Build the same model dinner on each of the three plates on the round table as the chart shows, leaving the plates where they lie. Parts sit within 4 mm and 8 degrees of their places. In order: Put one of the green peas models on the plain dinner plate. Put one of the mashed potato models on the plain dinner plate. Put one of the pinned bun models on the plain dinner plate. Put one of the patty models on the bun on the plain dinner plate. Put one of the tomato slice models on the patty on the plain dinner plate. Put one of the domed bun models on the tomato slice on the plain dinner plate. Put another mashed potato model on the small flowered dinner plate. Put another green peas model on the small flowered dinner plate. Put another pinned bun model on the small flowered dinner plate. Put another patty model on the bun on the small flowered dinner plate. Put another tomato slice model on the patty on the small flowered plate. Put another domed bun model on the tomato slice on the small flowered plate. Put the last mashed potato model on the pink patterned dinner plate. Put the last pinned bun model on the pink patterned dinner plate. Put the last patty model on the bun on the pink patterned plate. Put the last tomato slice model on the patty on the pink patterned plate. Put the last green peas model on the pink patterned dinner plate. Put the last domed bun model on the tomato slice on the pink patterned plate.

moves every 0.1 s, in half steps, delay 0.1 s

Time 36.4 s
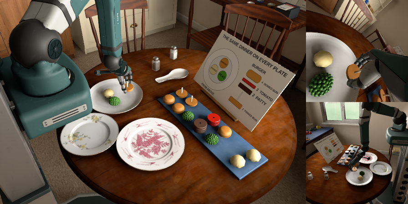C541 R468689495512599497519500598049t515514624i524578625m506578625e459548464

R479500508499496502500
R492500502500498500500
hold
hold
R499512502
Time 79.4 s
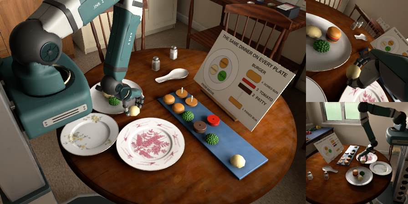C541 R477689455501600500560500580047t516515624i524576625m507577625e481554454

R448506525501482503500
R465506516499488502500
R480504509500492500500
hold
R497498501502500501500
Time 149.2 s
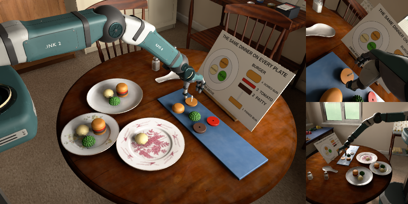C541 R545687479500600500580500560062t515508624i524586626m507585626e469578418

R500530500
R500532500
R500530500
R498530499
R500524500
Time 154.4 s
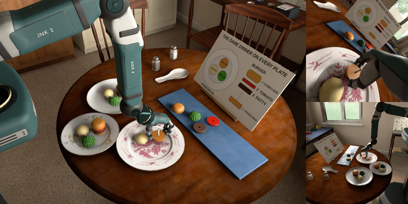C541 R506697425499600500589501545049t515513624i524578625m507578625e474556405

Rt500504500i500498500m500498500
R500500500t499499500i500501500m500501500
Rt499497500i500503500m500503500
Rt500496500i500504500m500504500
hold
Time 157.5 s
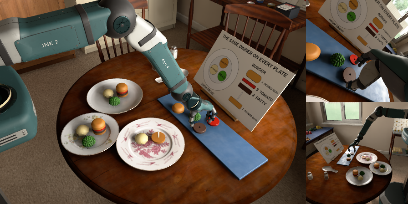C541 R549691438500600500591500540062t515508624i524585626m506586625e478566402

R498532499
R500526500
R500520500
R500510500
hold
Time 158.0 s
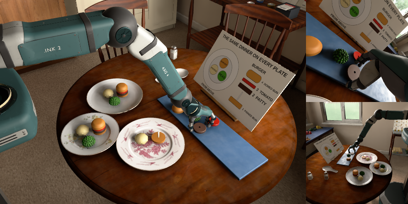C541 R549698438499600500591500540062t515508624i524585626m506586625e478573402

hold
Rt500505500i500496500m500495500
hold
Ri500496500m500495500
R500500500t500504500i500495500m500495500
Rt500504500i500495500m500495500
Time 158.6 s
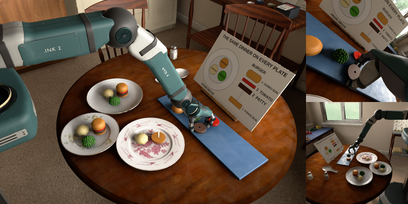C541 R549698438500600500591500540053t515513625i524581626m506581625e478573402

Rt500504500i500495500m501500500
Rt500501500i500499500m500499500
Rt500506499i500498499m500497499
Rt501512498i500495499m500493498
Rt501515498i499493499m500492498
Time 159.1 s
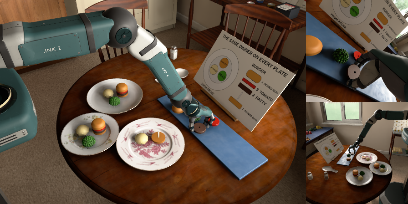C541 R549698438500600500591500540050t515514624i524578625m506579625e478573402

hold
Rt501515498i499492499m500491498
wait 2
R500486500
R497474498
R485472494
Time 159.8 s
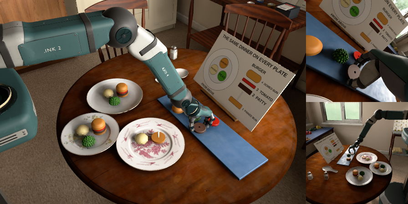C541 R549697438500600500591500540048t515514624i524577625m506578625e478572402

R472476488
R454482480
R439488473
R426484468
R419478464
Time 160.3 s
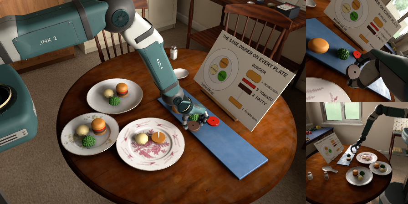C541 R539692434500600500591500540048t515514624i524577625m506578625e477561402

R416476462
R420476462
R429480470
R442486477
R457494486499498502500
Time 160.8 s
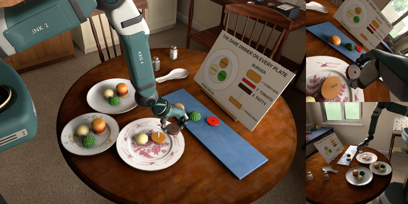C541 R518685424500600500592500540048t515514624i524577625m506578625e473547400

R470498492
R486500496
R497500498500500500500
R500500500
hold
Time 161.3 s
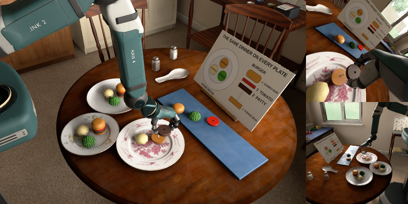C541 R511685422500600500591500541048t515514624i524577625m506578625e472545400

hold
R492502505500498500500
R485504510500496500500
R482504510500496500500
R484504511500496500500
R484508511500496500500
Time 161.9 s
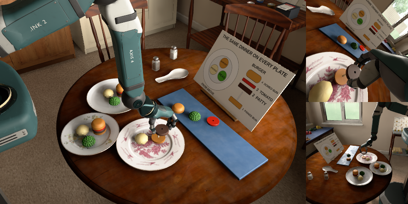C541 R508685423500600500590500543048t515514624i524577625m506578625e472546402

R485512510500496500500
R490514506
R496514502
R500510500
hold
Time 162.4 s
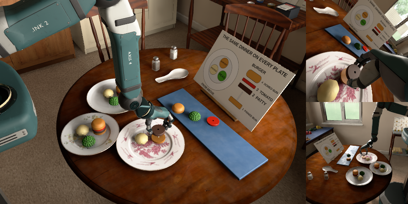C541 R505688425500600500589500545048t515514624i524577625m506578625e472548404

hold
hold
R500510500
R502520501
R503524499
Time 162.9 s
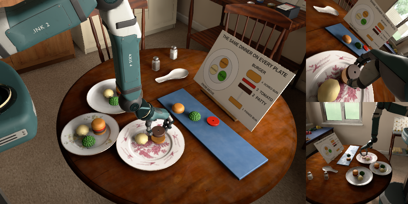C541 R505690425500600500589500545048t515514624i524577625m506578625e472550404

R501524498
R501522498
R500518500t501512499i500495500m500494499
Rt500504500i500498500m500498500
R500502500t500499500i500501500m500501500
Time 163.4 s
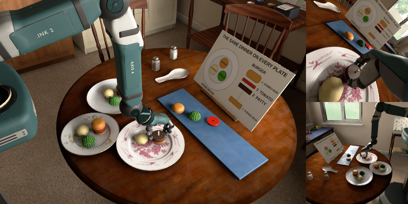C541 R506696425500600500589500545049t516514624i524578625m506578625e474556405

Rt500497500i500503500m500503500
Rt500496500i500504500m500504500
hold
Rt500498500i500503500m500502500
hold
Rm500501500
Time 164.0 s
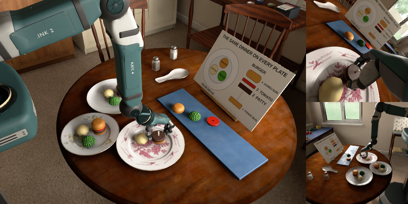C541 R506696425500600500589500545058t515510624i524583625m506583625e474556405

Rt500501500
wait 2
R500486500
R502472501
R508458502
R520452505500502500500t500498500i500503500m500502500
R541456513
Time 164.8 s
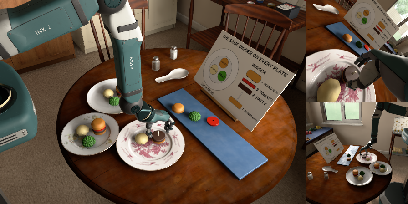C541 R507691425500600500589500545058t515510624i524583625m506583625e473551404

R559466521m500502500
R576484529500502500500
R587500533t500499500
R591510535500502500500
R594514537
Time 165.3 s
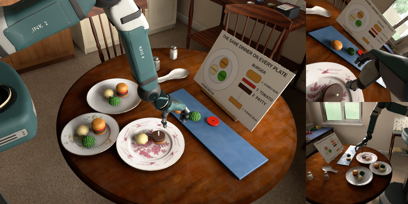C541 R523684432500600500590500544062t515509624i524586625m507585625e473549403

R593516539
R593516539
R593514536
R587512533501502498500
R577512531
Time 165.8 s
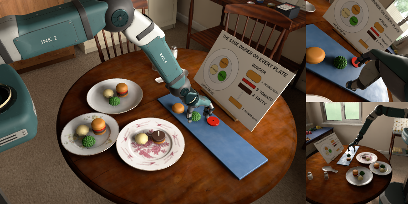C541 R549688442499600499590501543062t515508624i524586625m507585625e477565404

R562510525
R545508518
R531506511
R515504506
R505502503
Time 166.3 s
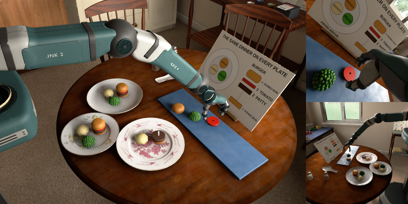C541 R564691448500600500591500542062t515508624i524586625m507585625e478582404

hold
hold
R500510500
R500520500
R500528500
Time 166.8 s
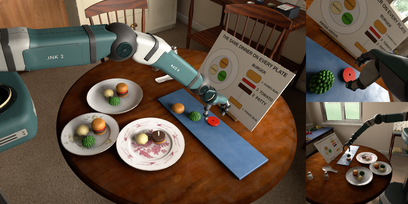C541 R565692448500600500591500542062t515508624i524586625m507585625e477584404

R502528501
R500522500
R498516499
hold
hold
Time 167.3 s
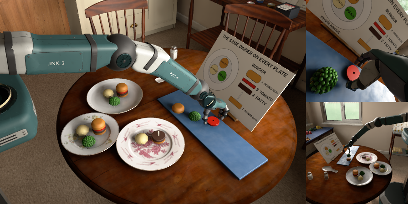C541 R565698448500600500591500542062t515508624i524586625m507585625e477591403

R502500501
Rt500505500i500495500m500495500
hold
Rt500505500i500495500m500495500
Rt500504500i500495500m500495500
